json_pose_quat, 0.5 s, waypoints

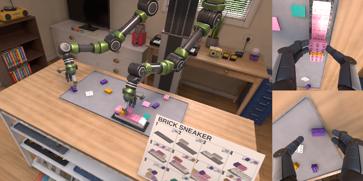R 658 -486 930, 3 -3 -100, -43 -90 2, 76, tips 0 -47 145, 12 46 147, -12 46 147. L 710 -20 959, -3 0 -100, 100 -2 -3, 41, tips 0 29 144, 12 -29 146, -12 -29 146. Base. Camera 1371 286 1662, -73 -30 -61, -43 90 8
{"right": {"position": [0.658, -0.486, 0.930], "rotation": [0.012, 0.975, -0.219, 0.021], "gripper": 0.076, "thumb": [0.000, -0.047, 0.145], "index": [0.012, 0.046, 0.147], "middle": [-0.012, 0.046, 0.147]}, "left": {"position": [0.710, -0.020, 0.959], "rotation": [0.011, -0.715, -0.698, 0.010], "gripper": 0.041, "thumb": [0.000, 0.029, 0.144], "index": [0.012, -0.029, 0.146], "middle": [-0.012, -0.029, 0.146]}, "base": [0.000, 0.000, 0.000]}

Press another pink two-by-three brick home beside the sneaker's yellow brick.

{"right": {"position": [0.654, -0.487, 0.927], "rotation": [0.007, 0.971, -0.237, -0.004], "gripper": 0.077, "thumb": [0.000, -0.048, 0.145]}, "left": {"position": [0.710, -0.020, 0.957], "gripper": 0.026, "thumb": [0.000, 0.004, 0.136], "index": [0.012, -0.009, 0.140], "middle": [-0.012, -0.009, 0.140]}}
